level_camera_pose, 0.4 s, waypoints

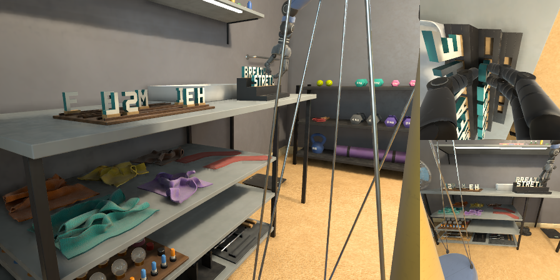R 382 -20 1666, -19 97 13, 83 23 -52, 16, tips 0 -35 177, 15 4 174, -15 3 174. Base. Camera 906, 0 21 98, 100 2 0
R595495666481597513583523448016t500500500i500500500m500500500 B500500500

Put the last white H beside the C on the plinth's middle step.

R595495666481597513583522448023t500499500i500506501m500505502
